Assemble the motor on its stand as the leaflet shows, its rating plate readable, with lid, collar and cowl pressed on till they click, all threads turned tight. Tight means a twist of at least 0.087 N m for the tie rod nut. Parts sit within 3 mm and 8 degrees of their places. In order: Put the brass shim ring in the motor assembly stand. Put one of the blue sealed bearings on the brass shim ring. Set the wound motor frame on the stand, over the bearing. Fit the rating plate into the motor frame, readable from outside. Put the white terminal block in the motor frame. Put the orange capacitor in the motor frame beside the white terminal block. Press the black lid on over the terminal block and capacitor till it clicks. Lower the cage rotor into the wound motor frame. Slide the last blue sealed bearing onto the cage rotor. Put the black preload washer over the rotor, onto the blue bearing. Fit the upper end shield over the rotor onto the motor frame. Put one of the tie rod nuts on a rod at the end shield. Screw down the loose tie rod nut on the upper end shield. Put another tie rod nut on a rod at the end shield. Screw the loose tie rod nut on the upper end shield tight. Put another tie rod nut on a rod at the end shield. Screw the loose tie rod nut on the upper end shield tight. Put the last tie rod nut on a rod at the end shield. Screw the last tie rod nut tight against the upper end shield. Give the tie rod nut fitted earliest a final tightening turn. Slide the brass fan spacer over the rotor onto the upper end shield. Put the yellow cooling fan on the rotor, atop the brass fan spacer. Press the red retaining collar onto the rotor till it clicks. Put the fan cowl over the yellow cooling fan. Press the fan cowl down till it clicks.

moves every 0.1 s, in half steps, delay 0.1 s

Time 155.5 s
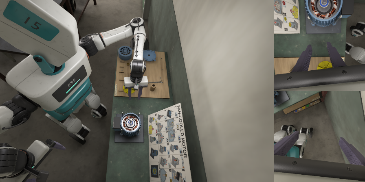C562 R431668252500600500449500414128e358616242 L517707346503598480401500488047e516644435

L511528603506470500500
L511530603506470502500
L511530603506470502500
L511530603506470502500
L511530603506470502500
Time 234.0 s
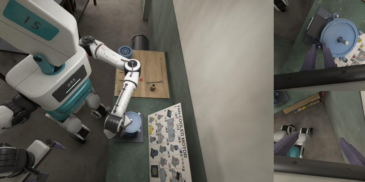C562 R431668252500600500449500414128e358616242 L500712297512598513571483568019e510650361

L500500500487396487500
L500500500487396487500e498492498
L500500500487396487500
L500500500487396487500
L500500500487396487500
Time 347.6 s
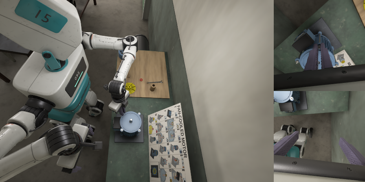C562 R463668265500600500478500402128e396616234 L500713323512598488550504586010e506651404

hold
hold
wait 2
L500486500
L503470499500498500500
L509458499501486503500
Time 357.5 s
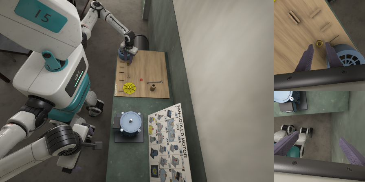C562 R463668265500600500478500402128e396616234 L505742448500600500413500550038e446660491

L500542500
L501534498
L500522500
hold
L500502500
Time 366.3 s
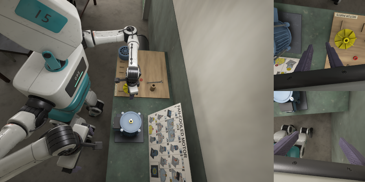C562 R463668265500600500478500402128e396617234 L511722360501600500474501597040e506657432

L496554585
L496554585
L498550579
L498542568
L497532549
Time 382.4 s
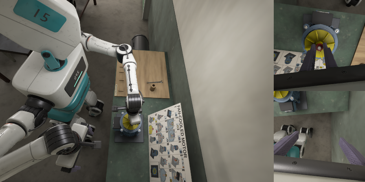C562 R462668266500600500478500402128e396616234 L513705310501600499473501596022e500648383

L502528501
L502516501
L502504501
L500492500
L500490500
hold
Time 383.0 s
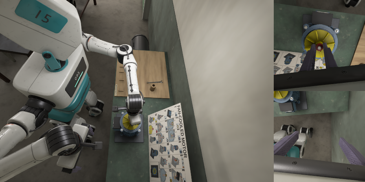C562 R463668265500600500478500402128e396616234 L513705310500600500473500596022e499648383

hold
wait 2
L502496501
L502500501500500500511
hold
hold
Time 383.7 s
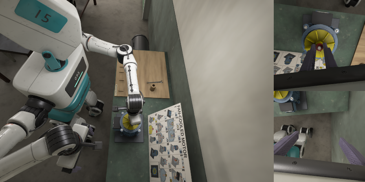C562 R462668265500600500478500402128e396616234 L513705310500600500473500596022e499648383

hold
hold
hold
L498500499
L498490499e497488497
L499478502e497482503
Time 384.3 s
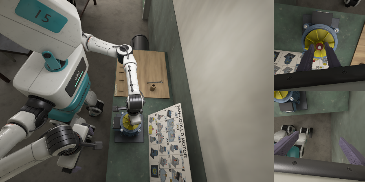C562 R463668265500600500478500402128e396616234 L513705310500600500473500596033e499648383

L499464513500498500500
L498456527500494500500
L495468550500486500500
L492486572499480502500
L493504592498476504500e528502596
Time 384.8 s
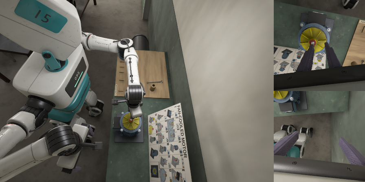C562 R463668265500600500478500402128e396616234 L512696318501600500466500594033e501643389

L492518603500472504540e522508609
L490524608500470504540e516516608
L488526608500470504540e507518609
L489526606498470504540
L489528606500470504540
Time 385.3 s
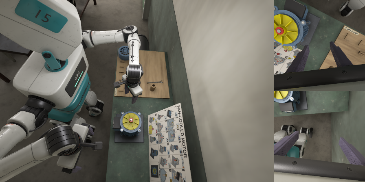C562 R463668265500600500478500402128e396616234 L509701346499600498442501582076e506645419

L491528607500472504540
L491528607498472504523
L491526607499470502500e459516606
L491526607501470503500e449512602
L489526606500472504500
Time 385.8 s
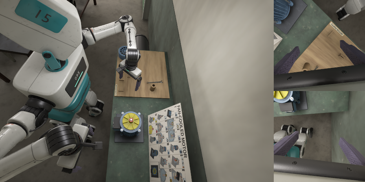C562 R463668265500600500478500402128e396616234 L507708376498600495421501562128e499651450

L489526606498472504500
L491526607499472502500
L492524605499472502500
L490524604499472502500
L492526605499470502500
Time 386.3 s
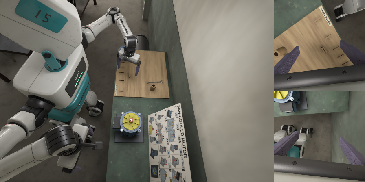C562 R463668265500600500478500402128e396616234 L504715405497600492408500538128e478657476

L492526605499470502500
L491526607499472502500
L492524605498472499500
L492524605498472499500
L492526605499472502500e414502514
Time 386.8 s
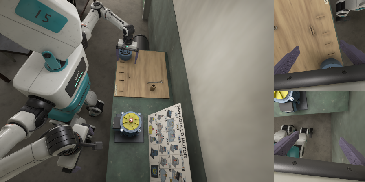C562 R463668265500600500478500402128e396616234 L502722435499599489401501511128e448660491

Re500502500 L492526605499470502500e421506509
L492526605498470499500e427502505
L492524603498472499500e441498502
L493522592500476500500e455500499
L495518576500480500500e470500499
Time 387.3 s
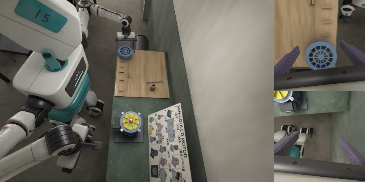C562 R462668265500600500478500402128e396616234 L499729461502599486401500486128e427660493

L497512550500486500500e483500499
L497506529500492500500e489502500
L499502513503496499500
hold
hold
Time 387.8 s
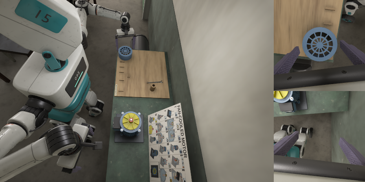C562 R463668265500600500478500402128e396617234 L498732474504599487404500474128e422660492

hold
L500510500
L500522500
L500534500
L500540500
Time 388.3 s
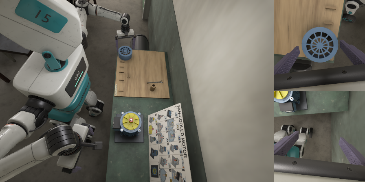C562 R463668265500600500478500402128e396616234 L498735474504599487404500474128e422660492

L501532498
L501520498
L500510500
hold
hold
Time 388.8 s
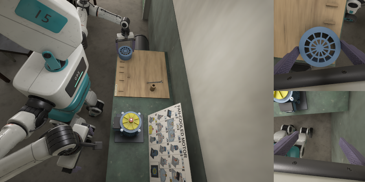C562 R463668265500600500478500402128e396616234 L498741474504599487403500474128e423660492

L500500500498500499486
hold
hold
hold
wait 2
L500488500
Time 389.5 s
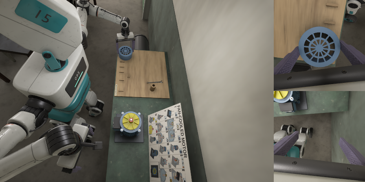C562 R463668265500600500478500402128e396616234 L498741474504599486403500474122e423660492

L499474497
L501456483500502500500
L503446467500506500500
L504446443500510500500
L505452420500514500500e529506503
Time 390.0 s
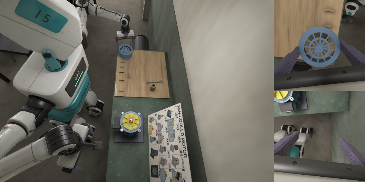C562 R463668265500600500478500402128e396616234 L499733470504599486403500476122e422660492

L507460403500518500500e545508501
L506466395499520502500
L505468392499518502500
L507468393498518499500
L506468395498520499500
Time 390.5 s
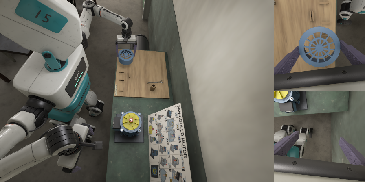C562 R463668265500600500478500402128e396616234 L500722444501599487400500492122e436660492

L505468394497520501500
L507468393497518501500
L507468393500520500500e601486459
L507468393500520500500
L506468395498518499500
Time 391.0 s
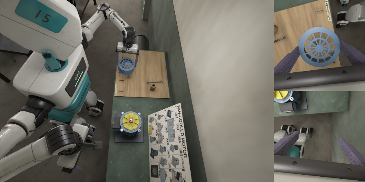C562 R463668265500600500478500402128e396616234 L502713414498599487401500511122e463658485

L505468394498518499500
L507468393498520499500
L507468393498520499500
L507468393498518499500e570470410
L506468395498518499500
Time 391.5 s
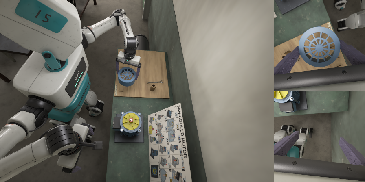C562 R463668265500600500478500402128e396616234 L504704384496599487404500529122e490653464

L505468394498520499500
L505468392498520499500
L506468395498518499500
L506466395498518499500e523476397
L507466393498520499500e514472393
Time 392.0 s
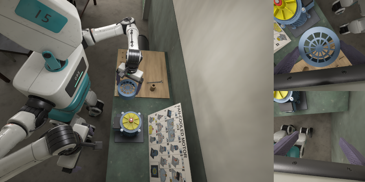C562 R463668265500600500478500402128e396616234 L505696357493599488410499544122e503646435

L507470393498520499500e505476392
L506474395498518499500e497482391
L507480393499518497500e487486389
L509486393499518497500e478488390
L508494406498518499500e474494401
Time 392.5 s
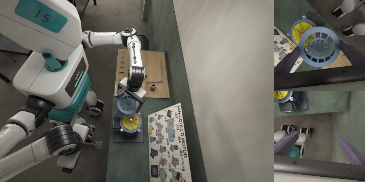C562 R463668265500600500478500402128e396616234 L507688324491599490421499561122e504640403

L507502421498514499500e471500417
L507506447497508497500
L505504472497506497500
L505502489
hold
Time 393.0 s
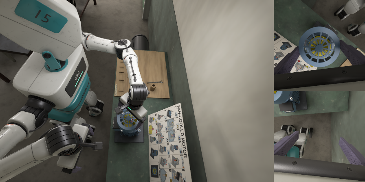C562 R463668265500600500478500402128e396616234 L508688306490599490429500570122e498639383

hold
hold
L504500506
L511502511
L517508518501500503500
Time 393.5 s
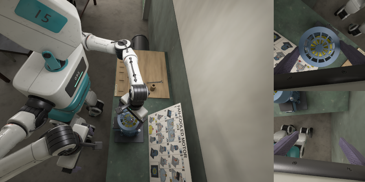C562 R463668265500600500478500402128e396616234 L509689306491599490429501571122e498640383

L520512521
L515516515
L508520507
L501532503
L500542500
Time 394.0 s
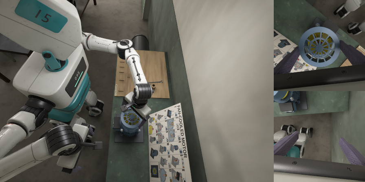C562 R463668265500600500478500402128e396616234 L513693310490599490429500570122e500642387

L500544500
L500540500e506514502
L500530500
L498522499
L500524500
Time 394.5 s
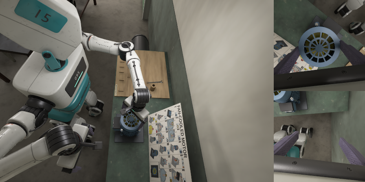C562 R463668265500600500478500402128e396616234 L512703310490599490429500571122e502647388

L500532500
L500538500
L500538500
L500534500
L500532500
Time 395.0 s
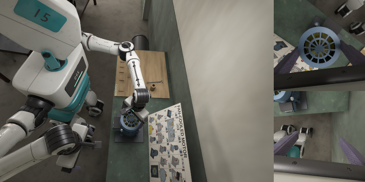C562 R462668266500600500478500402128e396616234 L512704309490599489430500571122e502648389

L500532500504498500504
hold
hold
hold
hold
L500528500502498501500
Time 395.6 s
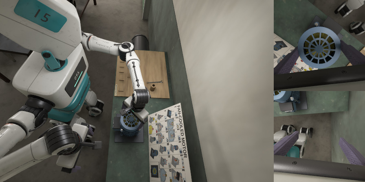C562 R462668265500600500478500402128e396616234 L512705309490599490430500571121e502649388

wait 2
L502514501
L502502501502498501510
L501500503
L499500502
hold
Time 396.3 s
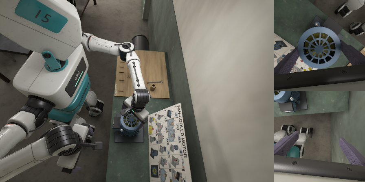C562 R463668265500600500478500402128e396616234 L512705309490599490429500570121e502649389

L500498500
L500488500
L501476498
L499468497
L495468496
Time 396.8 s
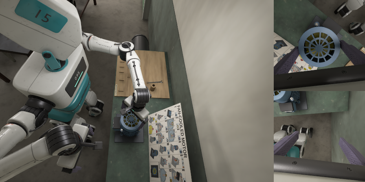C562 R463668265500600500478500402128e396616234 L513702310490599490429500570128e502647388

L490480492
L489494489
L494500493
hold
hold
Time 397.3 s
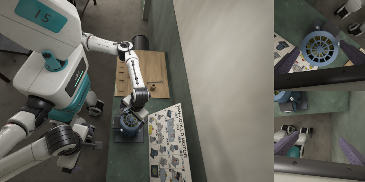C562 R463668265500600500478500402128e396616234 L511697308490599490429499570128e500645386

L500500500500500500466
hold
hold
hold
hold
hold
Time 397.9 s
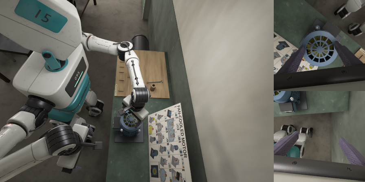C562 R463668265500600500478500402128e396616234 L511697308490599490429499570094e500645386

L500504500
L500506500
L500512500
L500516500
L500520500
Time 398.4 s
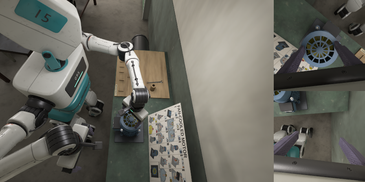C562 R463668265500600500478500402128e396616234 L511699308490599490429499570094e500646386

L500528500e502506501
L500534500
L500538500
L500540500
hold
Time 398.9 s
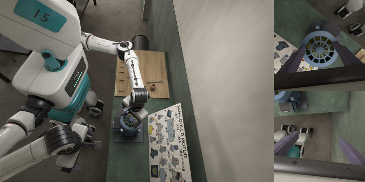C562 R462668265500600500478500402128e396616234 L510699308490599490429500570094e500645386

hold
L500526500
L500514500
L500500500
L500490500501502503534
L500488500
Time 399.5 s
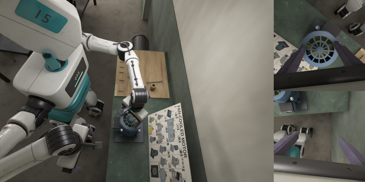C562 R463668265500600500478500402128e396617234 L511699308490599491429499570094e500645386

L500494500500500500500
hold
hold
L500500500
hold
L505500504
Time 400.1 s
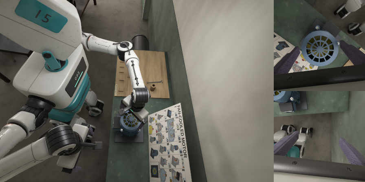C562 R463668265500600500478500402128e396616234 L511697308490599491429499570128e500645386

L509502510
L509506510
L506514507
L503520503
L502522501
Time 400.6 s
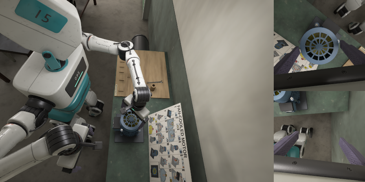C562 R463668265500600500478500402128e396616234 L512700310490599491429499570128e501646387

L500520500
L500516500
L500508500
hold
L500500500500500500487
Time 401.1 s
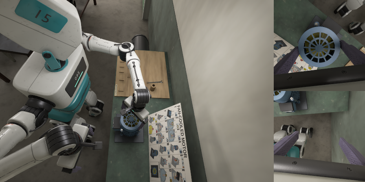C562 R463668265500600500478500402128e396616234 L512703310490599491429499570128e502648388

hold
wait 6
L500494500
L500490500
hold
hold
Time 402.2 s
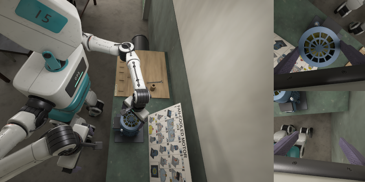C562 R463668265500600500478500402128e396616234 L512703310490599491429499570121e502648388

L502488501
hold
hold
L502494501
L502498501500500500510
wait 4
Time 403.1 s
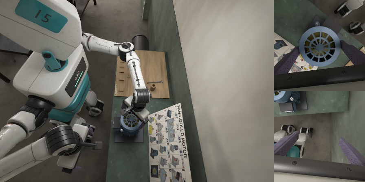C562 R463668265500600500478500402128e396616234 L513703310490599491429499570128e502648388

L497496501
L497486501
L498472499
L499460502e494472500
L497452514
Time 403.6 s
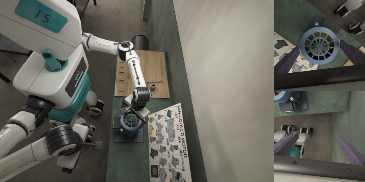C562 R463668265500600500478500402128e396616234 L512698310490599491429499570128e501646388

L492452529
L486462550
L480472570
L475478583
L472484590e511494593
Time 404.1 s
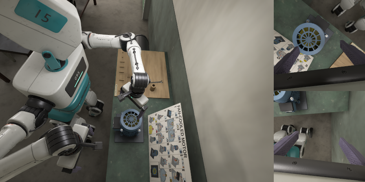C562 R463668265500600500478500402128e396616234 L509688323490599491429500570128e503641398

L473488593
L471488592
L475488583
L478490569
L485494548
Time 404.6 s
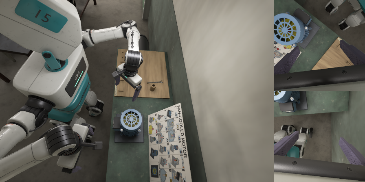C562 R463668265500600500478500402128e396616234 L502684347491599490429500570128e505640423

L490498529
L497500514
hold
hold
hold
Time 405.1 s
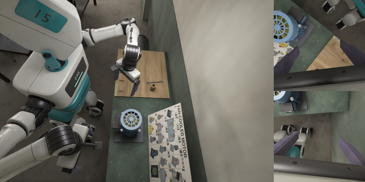C562 R463668265500600500478500402128e396616234 L500683352490599491429499570128e504641430

hold
hold
hold
hold
hold
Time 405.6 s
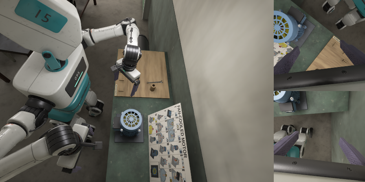C562 R463668265500600500478500402128e396616234 L500683352490599491429499570128e504641429

hold
hold
hold
hold
hold
